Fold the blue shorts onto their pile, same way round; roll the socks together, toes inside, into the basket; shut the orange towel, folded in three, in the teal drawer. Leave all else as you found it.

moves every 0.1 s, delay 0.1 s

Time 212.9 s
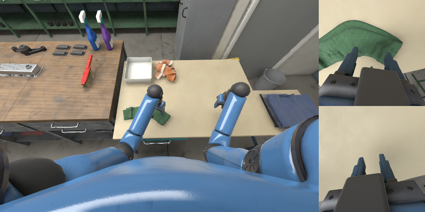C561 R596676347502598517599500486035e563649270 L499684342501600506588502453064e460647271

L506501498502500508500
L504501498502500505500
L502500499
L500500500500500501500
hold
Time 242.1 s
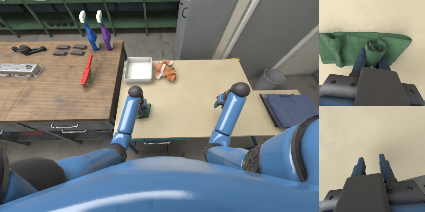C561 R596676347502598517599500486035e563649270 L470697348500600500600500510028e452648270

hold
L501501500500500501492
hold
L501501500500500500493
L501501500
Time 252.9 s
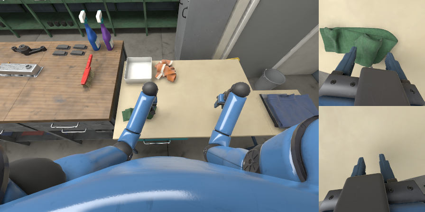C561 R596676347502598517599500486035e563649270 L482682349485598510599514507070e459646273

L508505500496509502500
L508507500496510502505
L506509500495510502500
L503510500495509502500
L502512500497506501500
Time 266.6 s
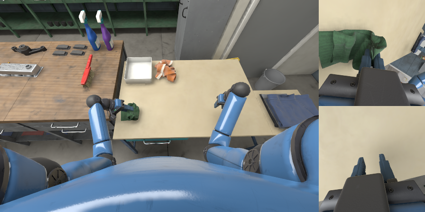C561 R596676347502598517599500486035e563649270 L457683345570570516569429510010e441650260

L491507498499500503500
L490508498499500504500
L492508499498501505500
L493508499498501505500
L495507499499501504500
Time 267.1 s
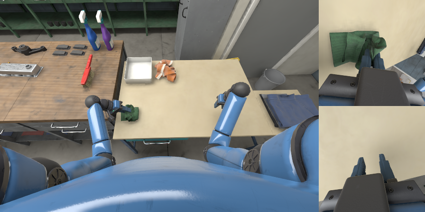C561 R596676347502598517599500486035e563649270 L453686344565575513574434510010e440650261

L497505499499500503500
L499502500499500502500
hold
hold
hold
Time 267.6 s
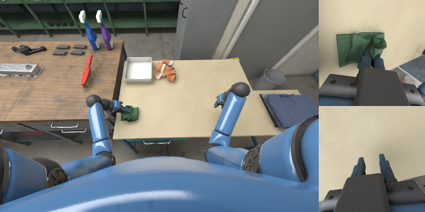C561 R596676347502598517599500486035e563649270 L451689344562578512577437511010e440650262

hold
L501500500500500499500
L503500500501500498500
L504501500501500497500
L505501500501500495500
L506501501501500494500
L506501501501499495500
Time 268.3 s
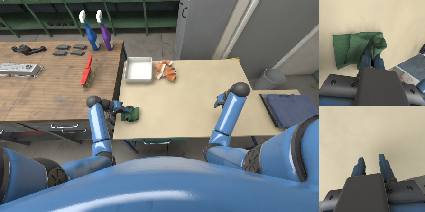C561 R596676347502598517599500486035e563649270 L453689344566574512574433510010e440650262

L505500500500499496500
L504500500500500497500
L502500500
hold
hold
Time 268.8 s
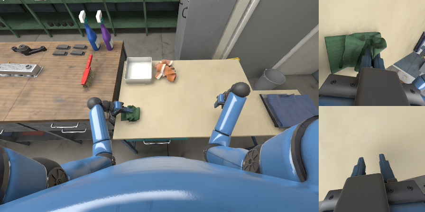C561 R596676347502598517599500486035e563649270 L455689345570570513569428509010e440650261

hold
L501499500500500500509
L502498500500500500510
L502497500500500499509
L502498500500500499518
L502498500500500500500
L501497500
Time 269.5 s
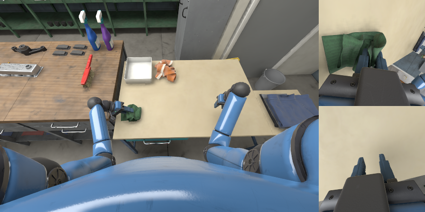C561 R596676347502598517599500486035e563649270 L456689345571569513569428509019e440650261

L498496499
L494494499
L490491498
L487488498
L486486497
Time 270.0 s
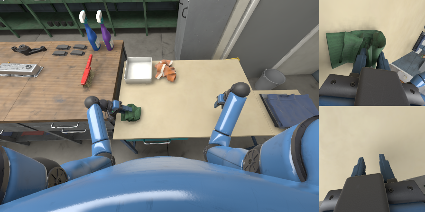C561 R596676347502598517599500486035e563649270 L453685344571570513569428510028e440650262

L486486497
L489487498
L493489499500500501508
L497491500501499506500
L498492501503497512516
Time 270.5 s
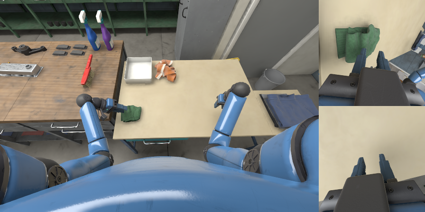C561 R596676347502598517599500486035e563649270 L447678343569571514570429509028e438650263

L500494501504497515500
L501494500503497515507
L501495500503496514500
L501496502504496514508
L502497502503497514500
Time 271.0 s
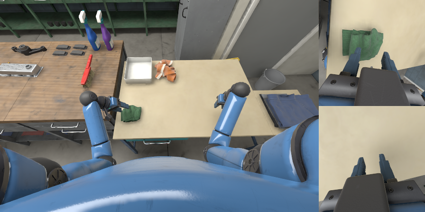C561 R596676347502598517599500486035e563649270 L447675344546586523586450511058e442651258

L503498501503497514508
L504499501502498515500
L505501500500499515509
L508502501498500515500
L510503501498500515506
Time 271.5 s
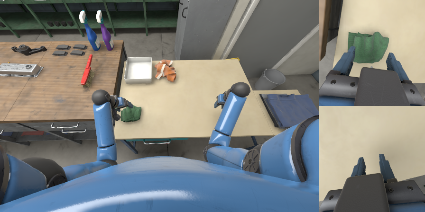C561 R596676347502598517599500486035e563649270 L449675344520594527596476513076e445651255

L510503502498500513500
L510504501498500511503
L508503501499500509500
L505502501500500506500
L503501500500500503500
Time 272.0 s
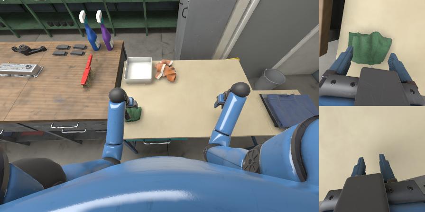C561 R596676347502598517599500486035e563649270 L454677345498597524599498513085e447651257

hold
L500500500
hold
L499500500500500500496
L497501499499500500500
L494502498498500499489
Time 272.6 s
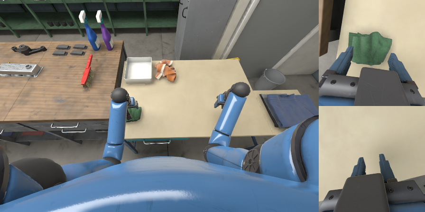C561 R596676347502598517599500486035e563649270 L454677345497597524599500513085e448651258

L490504497496500499500
L486506496495500499489
L485509496495500499500
L486510495495500500490
L488511496494500500500
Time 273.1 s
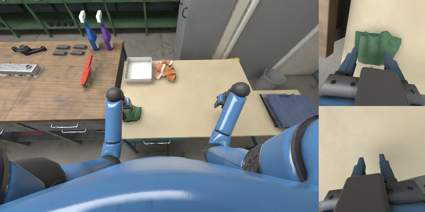C561 R596676347502598517599500486035e563649270 L448681343498599516599499513056e447651259

L492512497494500499497
L496513497494500499500
L498514498495500500500
L500515499496500500500
L500516499496500499500
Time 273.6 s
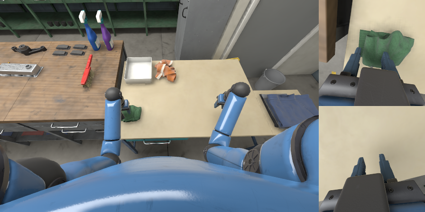C561 R596676347502598517599500486035e563649270 L445688342499600506599500513050e446650261

L500515499497500499500
L500514499497500500500
L500511499
L500507499499500500500
L500504499
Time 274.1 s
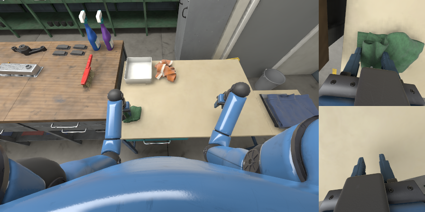C561 R596676347502598517599500486035e563649270 L445695341500600500599500513050e446650263

hold
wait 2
L502502499499500500493
L503502499499500500486
L503502500
L503502500500500500479
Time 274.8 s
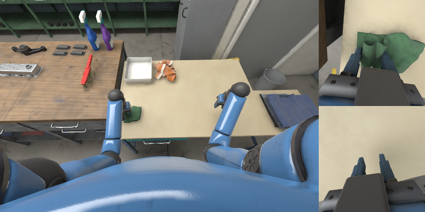C561 R596676347502598517599500486035e563649270 L445696342501600500599500513050e446650263

L504502500
L503503500500500501490
L502503500500500501490
L502502499499500500490
L502503499499500500492
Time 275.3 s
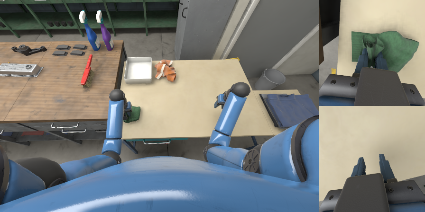C561 R596676347502598517599500486035e563649270 L447696342500600500599500513020e446650263

L503503500500500500491
L503503500
L503503499500500501495
L503503499499500501495
L503503500499500500500
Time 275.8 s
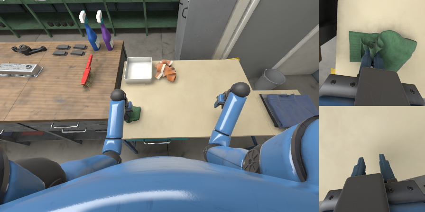C561 R596676347502598517599500486035e563649270 L449696342500600500599500514009e447650263

L503503500
hold
hold
hold
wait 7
L502499500501500501500
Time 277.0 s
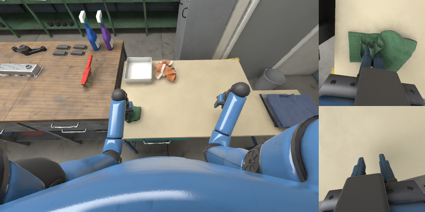C561 R596676347502598517599500486035e563649270 L449696342500600500599500514009e447650264

L503494500503500502500
L505487501505501503500
L507482501506501505500
L510481501507500506500
L512482502507500507500
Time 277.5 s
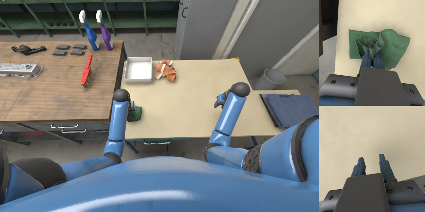C561 R596676347502598517599500486035e563649270 L452690342494599508599505513009e448650261

L515484503505501509500
L519487503503501510500
L522489504503501511500
L524491504503501511500
L525492504502501510500
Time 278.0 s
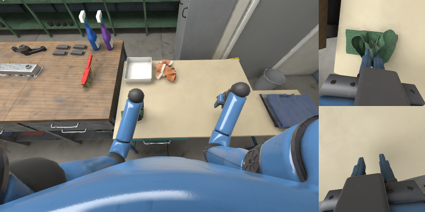C561 R596676347502598517599500486035e563649270 L462682344476596517597523512009e452650261

L525494504502501510500
L523497503500500509500
L522500503499499509500
L522504502497499509500
L522506502497500508500
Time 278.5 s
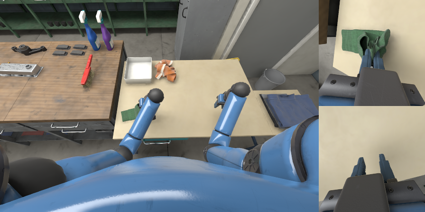C561 R596676347502598517599500486035e563649270 L475681346458589517591540513008e460648268

L522508503497499508500
L522511503497499508500
L520511503497499507500
L517511502497499506500
L512509501498500504500
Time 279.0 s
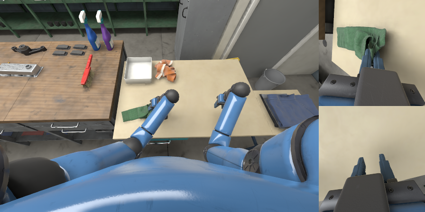C561 R596676347502598517599500486035e563649270 L487686347445583511583554511008e470643276

L508507501499500503500
hold
L501500500
hold
hold
L500500500
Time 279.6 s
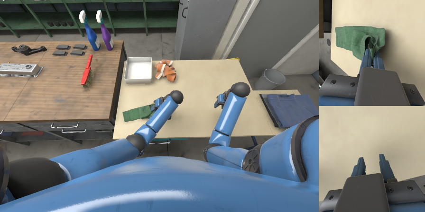C561 R596676347502598517599500486035e563649270 L490689347442581510581557511008e474640279

hold
L500500500500500500510
hold
L500500500500500500512
hold
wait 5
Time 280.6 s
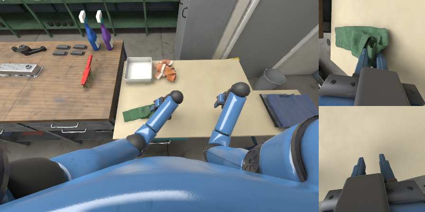C561 R596676347502598517599500486035e563649270 L490689348442581510581557511020e474640279

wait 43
L499499500500500500510
hold
hold
hold
hold
hold
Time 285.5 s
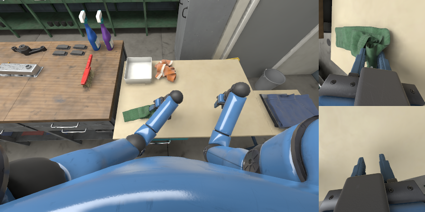C561 R596676347502598517599500486035e563649270 L490688348442581510581557511030e474640279

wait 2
L503498499
L507493499501500498500
L510487500502501496500
L513482499503502495500
L512482498503501493500
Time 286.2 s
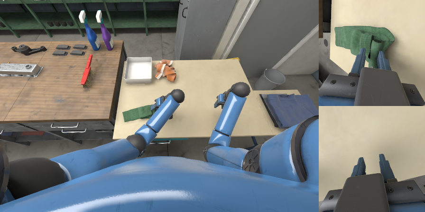C561 R596676347502598517599500486035e563649270 L493684347446583512584553511030e475640279

L507485498503501492500
L498489498503501491506
L489492498503500491500
L480494498502500491510
L473495498502500490500
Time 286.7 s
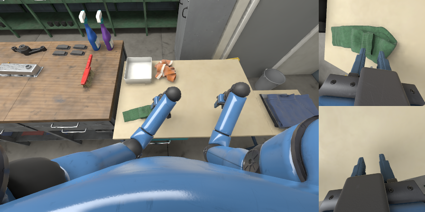C561 R596676347502598517599500486035e563649270 L493678346460590518592538513030e470643275

L468496497502500490515
L465497497502500491500
L464498497502500491504
L465498497501500491500
L468499497500500492500
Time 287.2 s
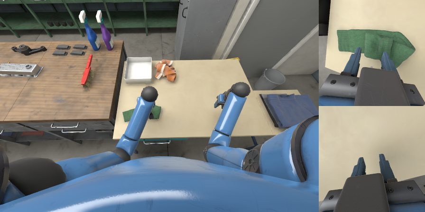C561 R596676347502598517599500486035e563649270 L474676345478595521597520513049e457649266

L471502496499500493500
L473504495497500494500
L473506495496499495500
L474509494496499495500
L474512494495500495500
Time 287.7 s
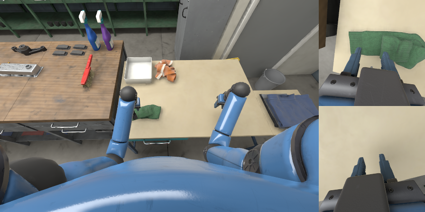C561 R596676347502598517599500486035e563649270 L458678343490598516599507513049e450650261

L475513494495500496500
L478512495496499496500
L483510496497499497500
L488508497498500498500
L493505498
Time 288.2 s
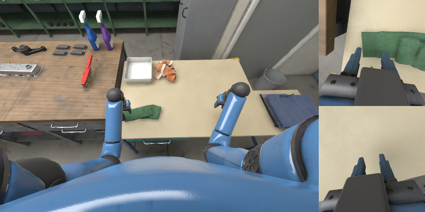C561 R596676347502598517599500486035e563649270 L447684340498600509599501514049e447651259

hold
L500500500500500500500
hold
hold
L504498501
L508496502
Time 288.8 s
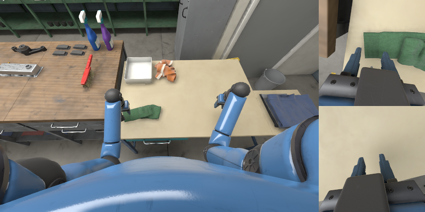C561 R596676347502598517599500486035e563649270 L446685340499600508599500513049e446651259

L514494503501500500500
L519494504502500500500
L523494505
L526493506502500500500
L527494507
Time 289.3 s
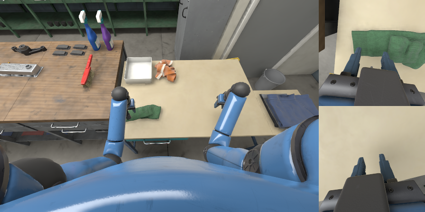C561 R596676347502598517599500486035e563649270 L456682342499599511599500513049e448650261

L527496508502500500500
L526498507
L526498507501500501500
L527500507500500501500
L527501506499500501500
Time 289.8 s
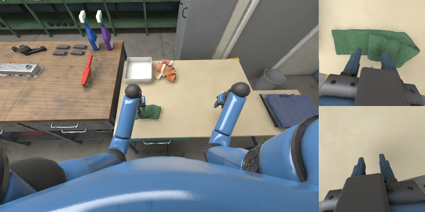C561 R596676347502598517599500486035e563649270 L471681346497599513599501513049e452649265

L526502507498500501500
L525504507498500502500
L523504506
L521504505499500501500
L516504504
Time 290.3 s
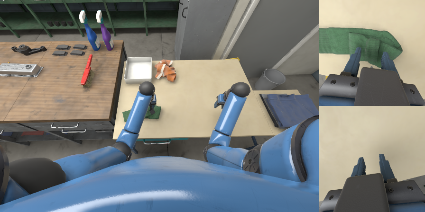C561 R596676347502598517599500486035e563649270 L484683349494599510599505513049e458647272

L510502503
L505501501500500500500
hold
hold
hold
L499501500
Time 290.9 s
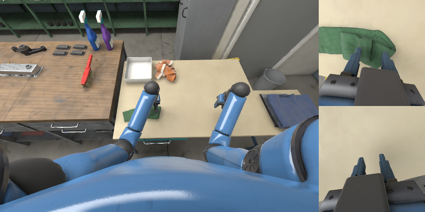C561 R596676347502598517599500486035e563649270 L489684351493599510599505514049e460646275

L499503499499499501500
L498505498
L498506498499499502497
L498507497499499502500
L498508497499498502500
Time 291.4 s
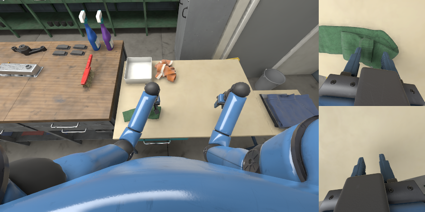C561 R596676347502598517599500486035e563649270 L488686350491599508599508515049e460646274

L498509496498498503495
L498509496498499503496
L498507497499499502500
L498507497499498501500
L499505498499499501500
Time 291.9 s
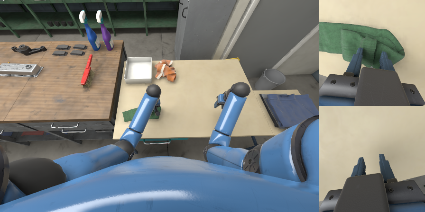C561 R596676347502598517599500486035e563649270 L486691348486599505598513518042e460646274

L499503499
hold
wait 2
L500501500
L500502500500499501494
L499501499
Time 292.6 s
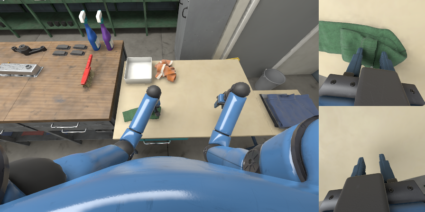C561 R596676347502598517599500486035e563649270 L486692348486599504597513518042e460646274

L498500499500500502488
hold
L498500500499500502482
L498500500499500502500
L498500500500500502492
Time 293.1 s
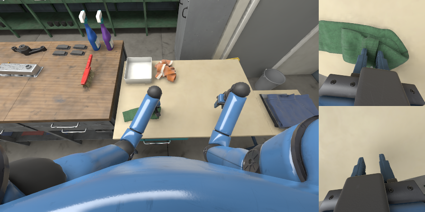C561 R596676347502598517599500486035e563649270 L485693348482598503597517519024e461646274

L498500500500500502500
L498501499500500502495
L498500499499500502500
L497500499499500502497
L498500500500500502500
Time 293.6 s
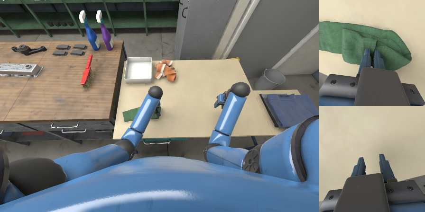C561 R596676347502598517599500486035e563649270 L484693347479598503596520518011e461645275

L498501499500500502495
L498500500500500502500
L498500500499500502500
hold
hold
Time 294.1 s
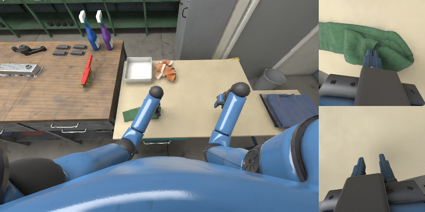C561 R596676347502598517599500486035e563649270 L483693347475597502595524518002e462645275

hold
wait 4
L499496499501500500500
L497492499501500499500
L496488499502500498500
L494485498502501497500
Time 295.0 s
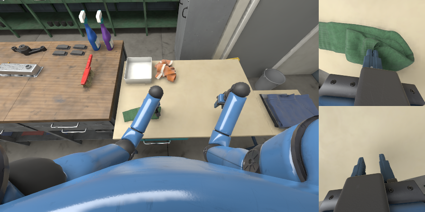C561 R596676347502598517599500486035e563649270 L483692347476597503595523518002e461645275

L491483498503501497500
L489483498503500496500
L487484497503499495500
L485485497503499494500
L483487496503499493500
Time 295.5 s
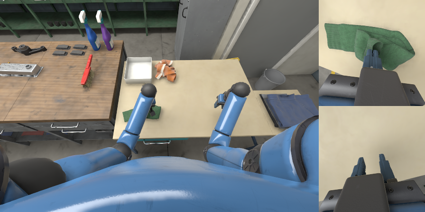C561 R596676347502598517599500486035e563649270 L478683346483598508597515519002e457647271

L482489496503498493500
L481492496503498493500
L481495496503499492500
L480500495502499492500
L480503495502498492500
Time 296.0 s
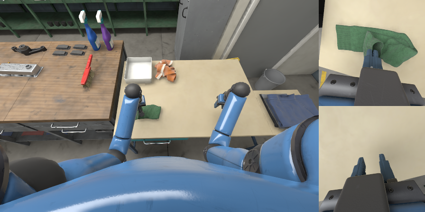C561 R596676347502598517599500486035e563649270 L468678344497599514598500522002e451650264

L480505495502497492500
L480506495501498492500
L481507495501498492500
L482508495502498492500
L483510495501498493500
